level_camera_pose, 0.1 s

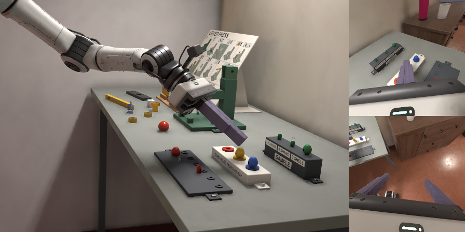R -236 6 432, 43 90 -4, -18 4 -98, 128. L 155 255 882, 73 56 -39, -47 0 -88, 0. Base. Camera 325, 1 24 97, 100 -6 0
R441502358543590496482504402128 L539564470573556461453500412000 B500500500

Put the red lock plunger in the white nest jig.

L537562470570557456447500415020
